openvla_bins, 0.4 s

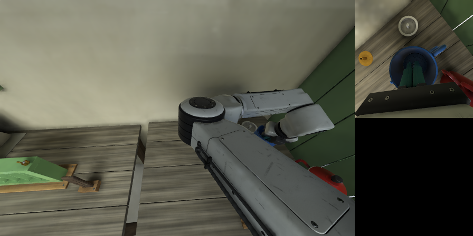R 408 88 546, 15 35 92, 91 32 -26, 6. Base. Head -10 50. Camera 653, 0 -64 -77

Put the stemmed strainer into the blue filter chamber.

128 128 129 128 128 128 66 128 128 128 128 128
